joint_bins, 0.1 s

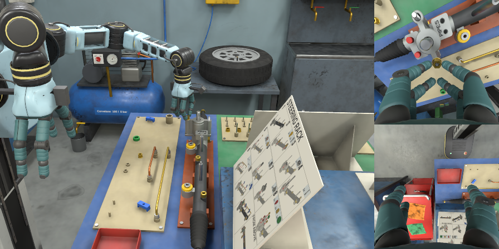R joints 30 120 -5 123 -52 97 116, 308 -361 411, 0 0 -100, 0 100 0, 112, tips 19 -66 131, 19 66 131, -19 66 131, -19 -66 131. L joints 77 59 -86 92 -97 83 -80, 504 316 150, 1 0 -100, -39 -92 0, 17, tips 19 17 131, 19 -17 131, -19 -9 128, -19 9 128. Torso joints 865. Base. Camera 594 -893 757, -5 88 -47, 100 6 0

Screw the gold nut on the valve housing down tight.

128 128 128 128 128 128 128 255 128 128 128 128 128 128 128 128 128 128 128 128 127 126 130 128 127 129 175 41 128 128 128 128 128 128 128 128 128 128 128 128 128 128 128 128
